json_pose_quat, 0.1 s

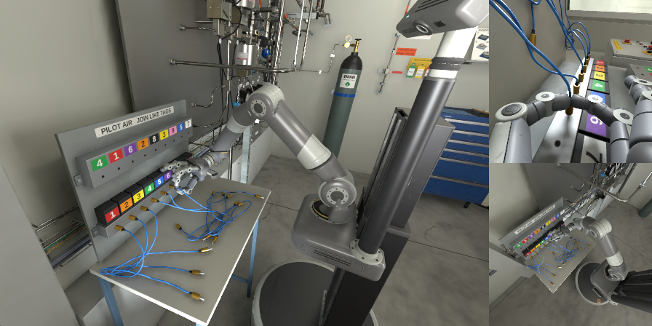R 640 177 851, 14 95 -26, -2 27 96, 0, tips 0 -12 159, 30 95 176, 0 9 161, -30 94 176. Camera 96 750 1353, 36 -82 -45, -90 -43 6
{"arm": {"position": [0.640, 0.177, 0.851], "rotation": [0.062, 0.033, 0.795, 0.603], "gripper": 0.000, "thumb": [0.000, -0.012, 0.159], "index": [0.030, 0.095, 0.176], "middle": [0.000, 0.009, 0.161], "ring": [-0.030, 0.094, 0.176]}}

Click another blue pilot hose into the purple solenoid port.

{"arm": {"position": [0.640, 0.178, 0.850], "rotation": [0.065, 0.035, 0.794, 0.603], "gripper": 0.003, "thumb": [0.000, -0.023, 0.157], "index": [0.030, 0.117, 0.164], "middle": [0.000, 0.019, 0.158], "ring": [-0.030, 0.113, 0.166]}}
